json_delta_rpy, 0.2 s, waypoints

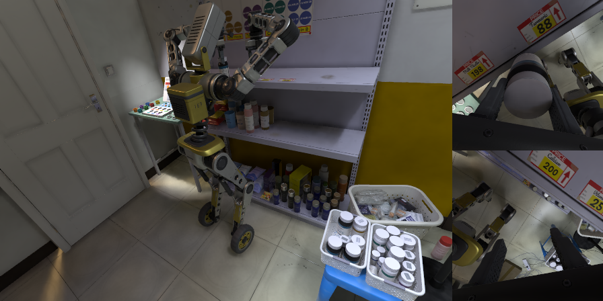R 340 -137 1202, 0 0 -100, 83 -55 0, 64. L 345 149 1211, 0 0 -100, -58 -81 0, 56. Base. Camera -621 -903 1448, 54 65 -53, 70 -70 -15

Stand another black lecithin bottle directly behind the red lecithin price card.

{"right": {"position": {"x": -0.1, "y": 0.5, "z": 0.2}, "rotation": {"roll": 0.0, "pitch": -0.1, "yaw": 0.0}}, "left": {"position": {"x": 16.7, "y": 37.4, "z": 33.1}, "rotation": {"roll": 0.6, "pitch": -1.1, "yaw": 10.3}, "grip": 0.42}}
